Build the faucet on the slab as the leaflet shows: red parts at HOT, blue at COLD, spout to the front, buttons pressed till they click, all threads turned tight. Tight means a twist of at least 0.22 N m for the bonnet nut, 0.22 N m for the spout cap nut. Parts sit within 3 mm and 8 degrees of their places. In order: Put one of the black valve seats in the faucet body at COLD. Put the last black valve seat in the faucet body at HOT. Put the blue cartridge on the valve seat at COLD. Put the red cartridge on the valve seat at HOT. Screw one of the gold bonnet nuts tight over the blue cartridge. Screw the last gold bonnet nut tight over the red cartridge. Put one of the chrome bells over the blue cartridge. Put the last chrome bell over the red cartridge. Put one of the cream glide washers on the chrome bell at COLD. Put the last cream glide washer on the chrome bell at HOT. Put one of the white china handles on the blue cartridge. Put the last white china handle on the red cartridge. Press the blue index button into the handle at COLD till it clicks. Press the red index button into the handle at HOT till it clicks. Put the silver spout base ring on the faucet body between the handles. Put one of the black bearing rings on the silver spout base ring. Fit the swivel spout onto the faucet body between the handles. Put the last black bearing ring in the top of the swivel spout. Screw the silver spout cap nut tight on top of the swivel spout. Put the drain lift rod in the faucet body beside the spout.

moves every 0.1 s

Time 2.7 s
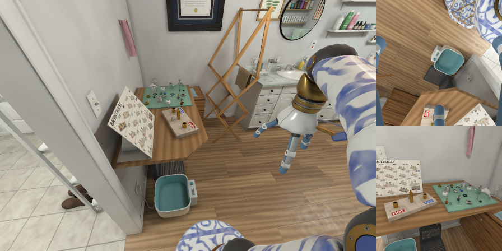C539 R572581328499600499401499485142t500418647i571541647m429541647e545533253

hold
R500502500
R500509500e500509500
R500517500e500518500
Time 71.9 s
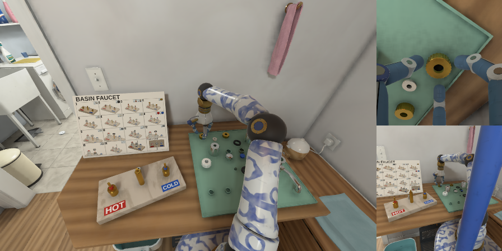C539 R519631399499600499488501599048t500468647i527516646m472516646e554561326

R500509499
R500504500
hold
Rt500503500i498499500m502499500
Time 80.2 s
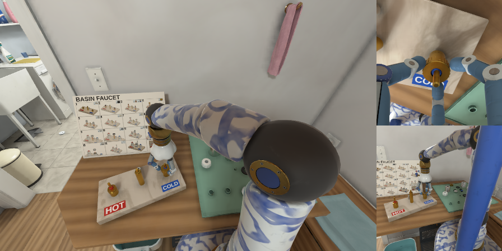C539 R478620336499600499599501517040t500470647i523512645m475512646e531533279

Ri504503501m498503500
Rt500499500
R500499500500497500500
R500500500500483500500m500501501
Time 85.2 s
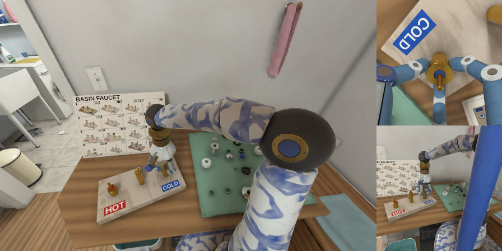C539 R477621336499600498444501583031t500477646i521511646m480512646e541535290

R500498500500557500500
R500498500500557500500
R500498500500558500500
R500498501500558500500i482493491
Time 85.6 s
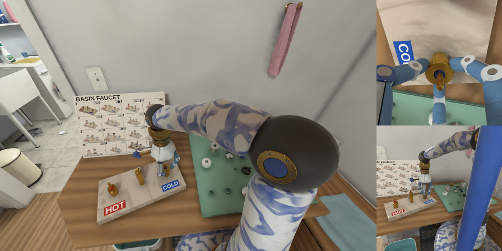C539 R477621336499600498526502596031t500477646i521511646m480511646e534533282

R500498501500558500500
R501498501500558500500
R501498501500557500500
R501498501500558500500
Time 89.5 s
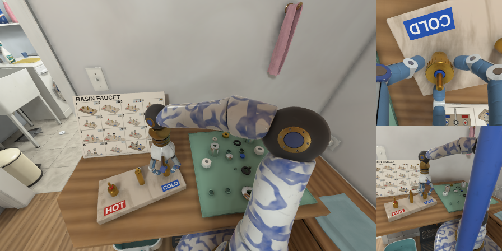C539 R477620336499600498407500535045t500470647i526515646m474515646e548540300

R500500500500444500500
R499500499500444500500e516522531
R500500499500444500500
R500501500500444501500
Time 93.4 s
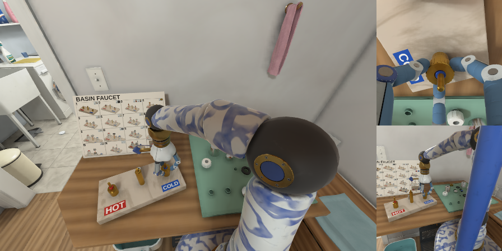C539 R477621336499600498551502586031t500478646i522512646m480511646e533533281

R501498502500555500500
R501498502500555499500
R501498501500556499500
R501498501500554500500
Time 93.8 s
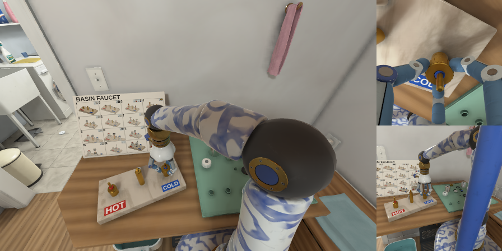C539 R477621336499600498598501521031t500477647i521512646m479510646e531533280

R501498501500545500500
R502498501500532500500
R502498501500517500500
hold
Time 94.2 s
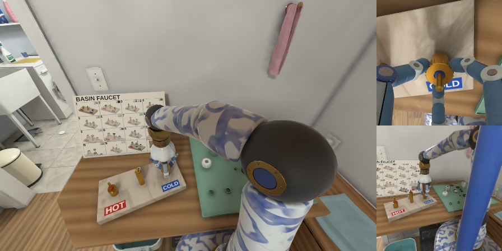C539 R477621336499600499596501473031t500477647i520512646m479510646e530533279

hold
R502498500500499499500t500512495i488494495m514493494
Rt500504498i496498498m505498498
Rt500499500i501500500m499500500
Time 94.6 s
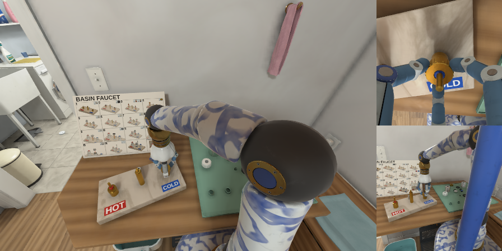C539 R477621336499600498596501470031t500477647i521512646m479510646e530533279

Rt500499500i501501500m499501500
R501499501t500499500i501501500m499501500
Rt500499500i502502500m498501500
Rt500495499i505503500m496503500
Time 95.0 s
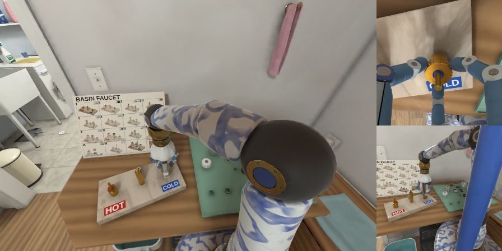C539 R477621336499600499596500471037t500474647i522513646m476511647e530533280

Rt500494499i504502500m496504499
Rt500496499m498503500
Rt500499500m500502500
R500500500500497500500
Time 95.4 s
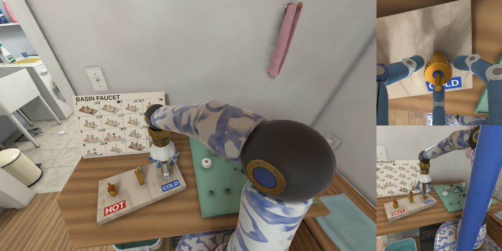C539 R477621336499600498596500471046t500469646i526515646m473515646e530533280

R500500500500484500500
R500500500500469500500e504500503
R500500500500457500500
R501500500500449500500
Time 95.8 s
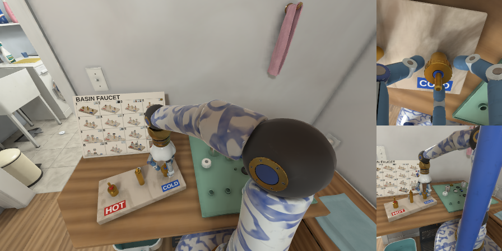C539 R477621336499600498600501503045t500469647i526515646m473515646e531533281

R500499500500446500500
R500499500500445501500
R500500500500445501500e506501505
R500500500500445500500
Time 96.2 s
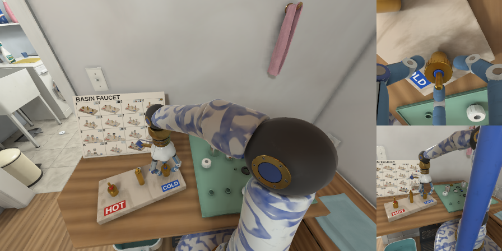C539 R477621336499600498559502581045t500469647i526515646m473515646e533533282

R500500500500445500500
R500500500500445500500e508502508
R500500500500446500500
R501500500500446500500e514504514
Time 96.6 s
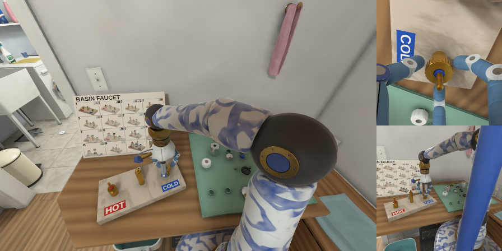C539 R477621336499600498480502598045t500469647i526515646m473515646e536534286

R500500500500445501500
R500500500500445501500e520509522
R500501500500445500500
R500500500500446500500
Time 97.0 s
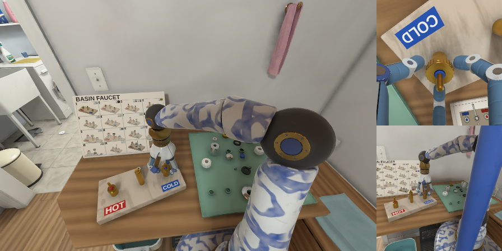C539 R477621336499600498415500552045t500469647i526515646m473515646e544537294

R499500500500446500500e521516530
R500500500500445500500
R500501500500446500500
R500501499500445500500
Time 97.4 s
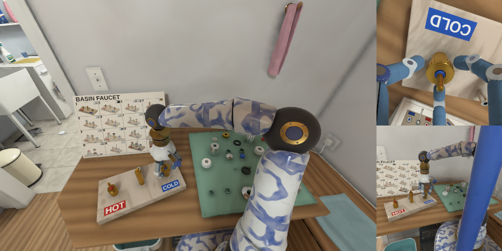C539 R477621336499600498404499473045t500469647i526515646m473515646e552545307

R500500500500446500500
R499500500500446501500e511526529
R499500499500445501500
R500500499501445500500
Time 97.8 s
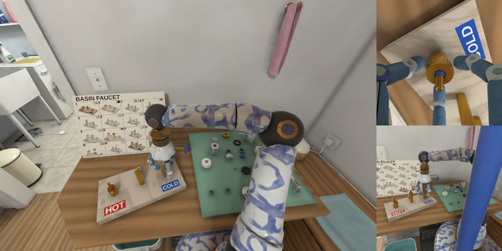C539 R477620336499600498454497411045t500469647i526515646m473515647e557555319

R500500499501445500500e504526525
R500500500500448500500
R500501501500461500500
R499501500500475500500t500503500i498499500m502499500
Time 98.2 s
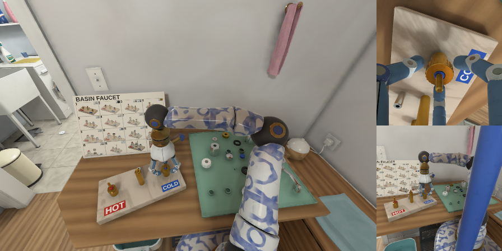C539 R478621336499600498520498402045t500469647i526515646m473515647e558566328

R499500499500488500500t500505500i496498500m504498500
R500499500500496500500t500505500m504498500
Rt500505500i496498500m504498500
Rt500505500i496498500m504497500
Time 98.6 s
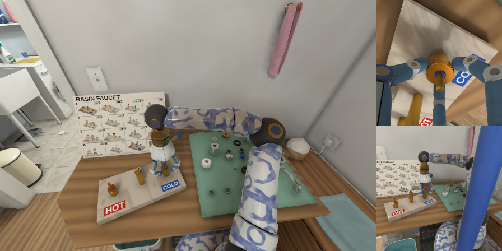C539 R477621336499600498536498407037t500475647i523514646m477513647e558567330

Rt500505500i501500500m504497500
Rt500501500i499499500m500499500
Rt500507497i490494496m509495496
Rt500513494i483490492m515491492
Rt500514494i483490492m516491492
R500500499500503500500
R500500499500517500500
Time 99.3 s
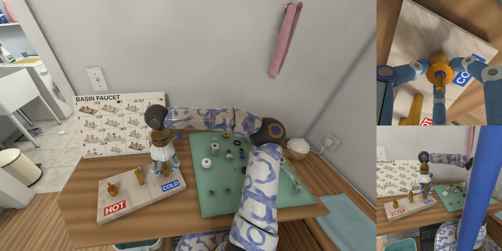C539 R477621336499600498534498406031t500478646i522512646m480512646e558567329

R501500500500532500500e500486489
R501499500500544500500t500514494i481490491m517490492
R501500500500552499500t500516492i479489489m519489490
R500499499500556499500t500518491i477488487m521487488
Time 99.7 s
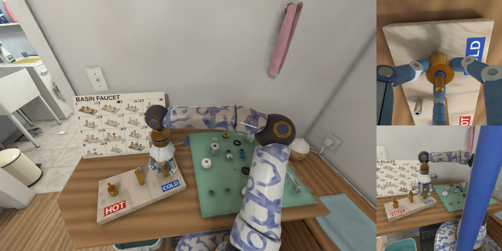C539 R477621336500600498474498403031t500478646i521512646m480512646e557558322

R500499500499556500500i477488488e494476474
R500499500500556500500m521488488
R500499500500556500500
R500499500500556500500
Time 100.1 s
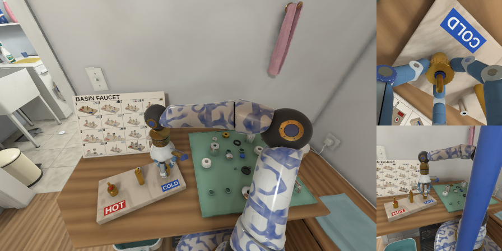C539 R477621336500600498411499455031t500478646i521512646m480511646e554547310

R500499500500556500500e485479472
R500499500500556500500
R500499500499556500500
R500499500500556500500
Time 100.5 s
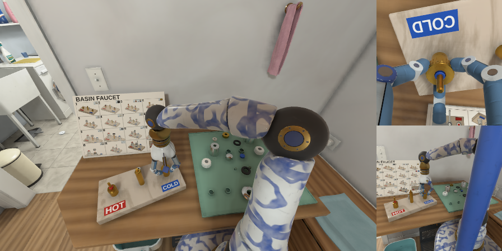C539 R477621336499600498404500526031t500478646i521512646m480512646e546539297

R500499500500556500500e479488473
R500498500500556500500
R500498501500556500500
R500498500500556499500
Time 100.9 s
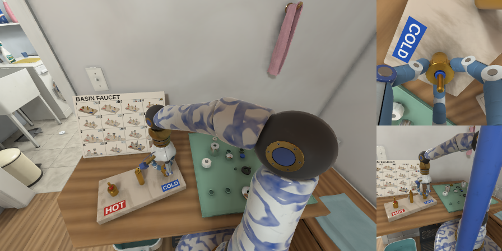C539 R477621336499600498465501594031t500477646i521512646m481511646e537534287

R500498501500556500500
R500498501500556500500
R500498501500556500500
R500498501500556500500
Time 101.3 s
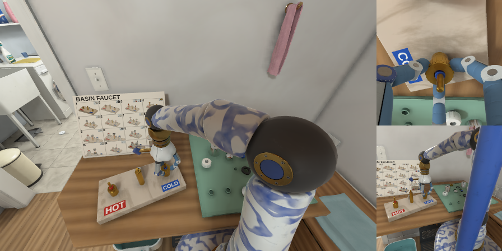C539 R477621336499600498537502593031t500477646i521512646m480511646e533533282

R501498501500554500500
R501498501500546500500
R501498501500536499500i479487488m521489489
R501498501500528499500
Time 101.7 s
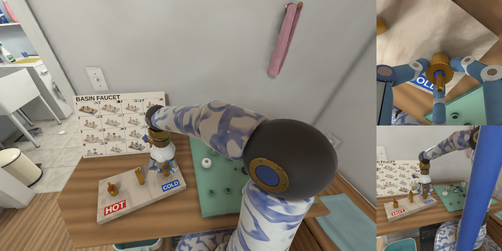C539 R477621336499600498592502539031t500477646i521511646m481512646e531533280

R501498501500521500500
R501498501500511500500
Ri476490488m519486489
R501498502
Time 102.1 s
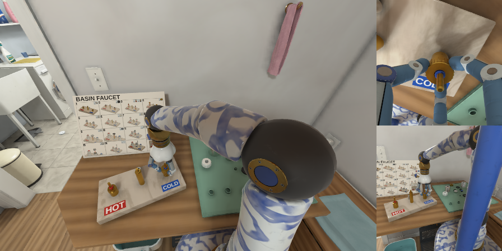C539 R477621335499600498598501520031t500477646i522510646m482513646e531533280

hold
R501498502500501500500t500522489i472488484m522483486
R501498502500503500500t500531482i463482473m532478475
R501498502500505500500t500532481i462482472m533477474
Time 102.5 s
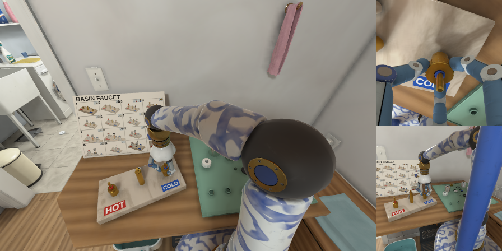C539 R477621336499600498598501518030t500477646i521511646m481512646e531533280

R501498502500507500500m533477473
R501498502500507500500
R501498502501507500500
R501498502501507500500
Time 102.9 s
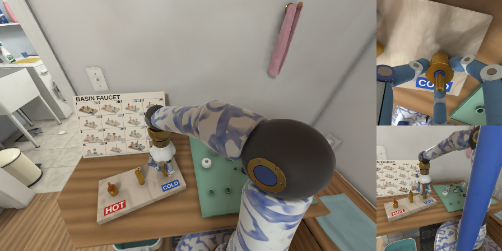C539 R477621336499600498600501508030t500477646i521511646m482512646e531533280

R501498502500507500500
R501498502500507500500
hold
Ri461483472m532475473
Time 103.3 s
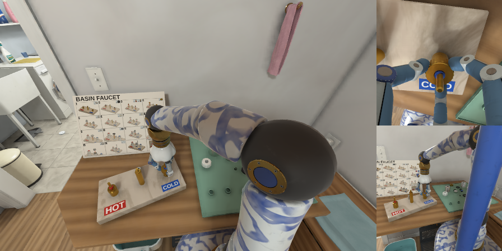C539 R477621336499600499600501499030t500477646i521510646m482513646e531533280

hold
hold
R502498501500502499500i462485473m532473473
R501498501500505499500
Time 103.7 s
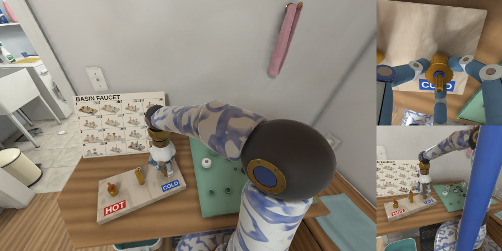C539 R477621336499600498600501497030t500477646i521509646m481513646e531533280

R501498501500505500500
R501498500500505500500
R501498500500506500500i462486473m532472472
R501498500500505500500
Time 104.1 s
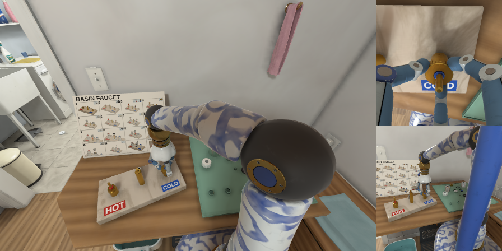C539 R477621336499600498599501490030t500478646i521509646m482514646e531533280

Rt501531481i461488473m531470472
R501498500500502499500
hold
R501498500500501500500t501532481m530469471
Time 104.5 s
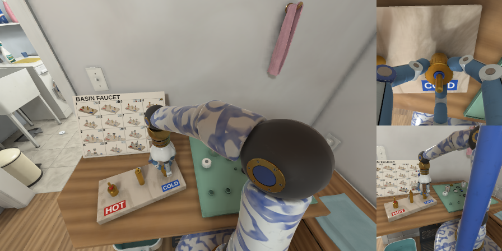C539 R477621336500600498599500488030t500477646i520509646m482514646e531533280

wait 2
Rt501524487i469487480m527476478
Rt500509497i488497496m509491496
Rt500499500i500501500m500500501
Rt500499500i501501500m499500500
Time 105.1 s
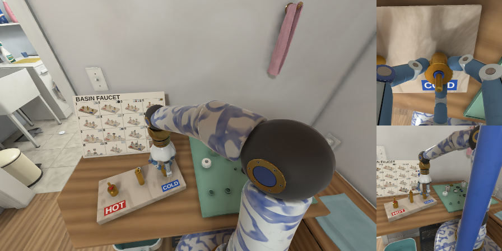C539 R477621336499600498599501488032t500476647i522509646m481515647e530533280

Rt500499499i501501499m499500499
Rt500499499i501501499m498500499
Rt500496499i504503500m495502499
Rt500495500i504504501m494501500
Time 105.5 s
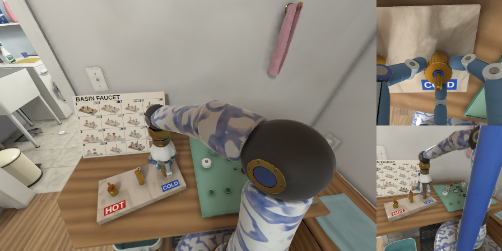C539 R477621336499600498599501487039t500472646i524511646m477516646e530533280

Rt500496501i503504501
Rt500499501i501503501m498499501
hold
hold
Ri500501500
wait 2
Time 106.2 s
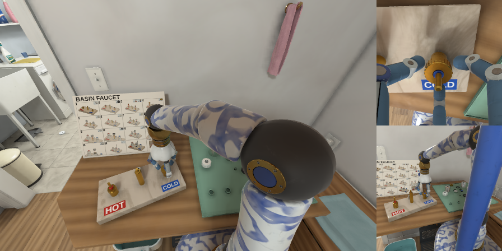C539 R477621336499600498599501487045t500470647i526515647m474515647e530533280

R500491500
R501481500
R502474501500499500500
R505472504500497500500t500498500i502501500m498501500
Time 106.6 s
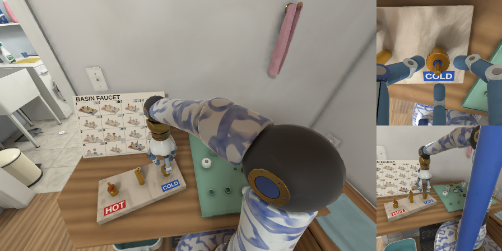C539 R478612336499600499599501488045t500470647i526515647m474515647e530532277

R516481513500491500500
R529491524500484500500
R539500533500476499500
R544504537500470499500e516503522
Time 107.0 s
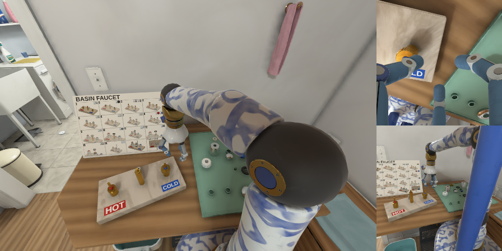C539 R491609348499600499599501517049t500468647i528516647m472516647e532532278

R547506540500465500500
R548506540500463500500
R546507539501461499500
R546508540501459499500
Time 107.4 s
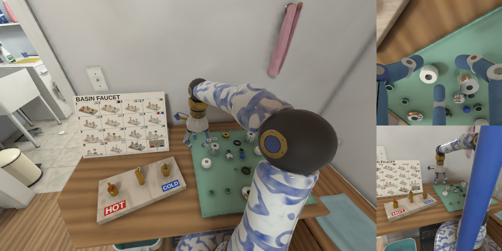C539 R508612363498600498579502561049t500468647i528516647m472516647e541535290

R546508539501459500500
R547508539501458500500e531519531
R547508539501459500500e532523532
R545509540501462499500e529526532
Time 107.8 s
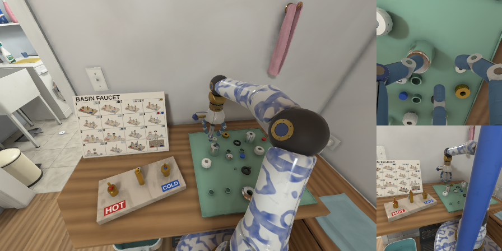C539 R531615382498600498522502597049t500468647i528516647m472516647e554544304

R545509540501464499500
R544509538501467499500
R539511534501473500500
R531511528501480499500
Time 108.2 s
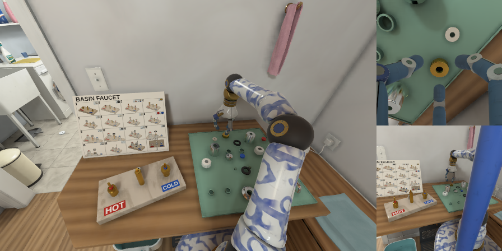C539 R547619397497600498482502598049t500468647i528516647m472516647e563557318

R520512518501488499500
R509512509501494499500
R502507503
hold
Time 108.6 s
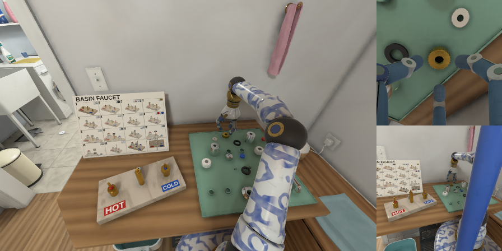C539 R553624402498600498470501595049t500468647i528516647m472516647e565562322

hold
hold
hold
R499507500501496500500
R499514500501493500500
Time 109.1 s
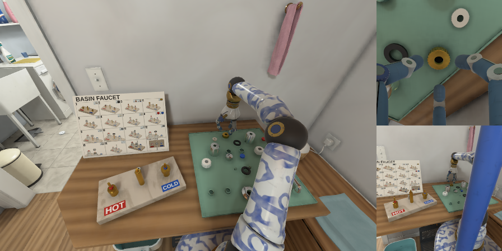C539 R552625402498600499468500595049t500468647i528516647m472516647e565561322

R499518499500494500500
R499517500500496500500
R500514500
R500509500e505504500
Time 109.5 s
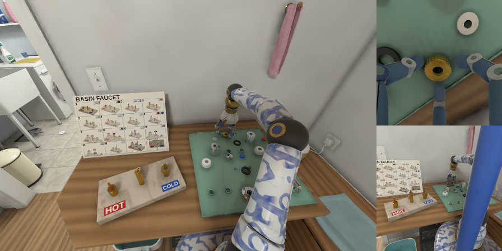C539 R552632402499600499462500593049t500468647i528516647m472516647e567563322

R500504499
hold
hold
Rt500503500i497498500m503498500
Rt500505500i495497500m505497500
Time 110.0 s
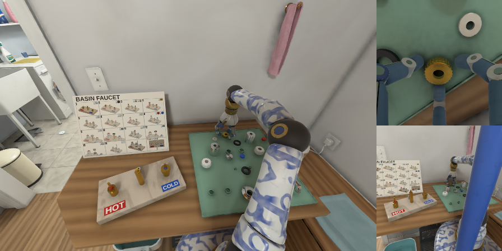C539 R552633401499600499462500593048t500468647i528516647m473516647e568563322

Rt500505500
Rt500505500i495497500m505497500
Rt500505500i495497500m505497500
Rt500505500i495497500m505497500
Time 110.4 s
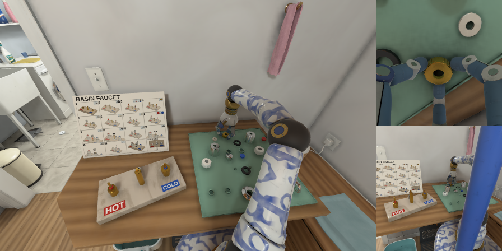C539 R552633402499600499462500593036t500474647i522513647m477513647e568563322

Rt500500499i495497500m501499500
Rt500504498i496498498m505497497
Rt500510496i490494495m512493494
Rt500512496i488493494m515491493
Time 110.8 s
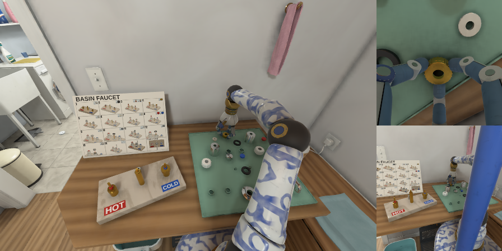C539 R552633402499600499462500593032t500476646i519511646m479513647e568563322

R500500500i488493494
hold
hold
R499492499500498500500
R495483497500496500500
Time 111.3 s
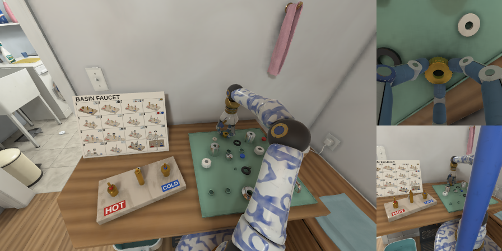C539 R552631401498600500460500592031t500476646i519510646m480512647e568563322

R483476488500490500500
R469474479500484500500
R459476471500479500500t500512496i486493494m515490493
R453480467500475500500t500513495i485492493m516488492e492479480
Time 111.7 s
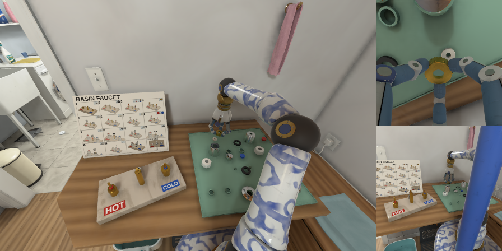C539 R538621391499600500438499579031t500476647i519511646m480512647e564555315

R451484466499472500500t500515494i483491491m518487490e493483482
R450486465499470500500e491485485
R449487465499468500500i483492491e490487487
R449487465499467500500e490490490
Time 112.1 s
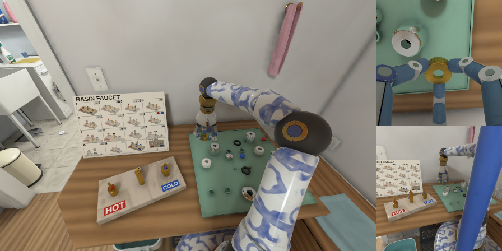C539 R516615376500600500410500543030t500476647i518511646m479512647e560548308

R449487465499465500500e491492493
R450487465499464501500e491495497
R449487465499464501500e490497500
R449487465499464500500e488499505
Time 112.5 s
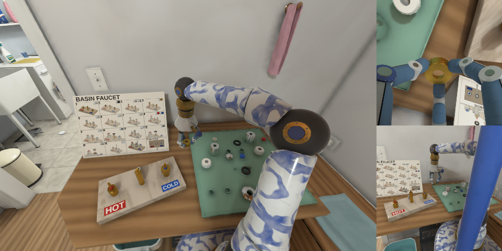C539 R495609361500600500400500492030t500476647i518511646m479512647e556545305

R450488465499464500500e486501508
R449488465499463500500e483503511
R450487465500464500500e480504513
R450487466500466501500
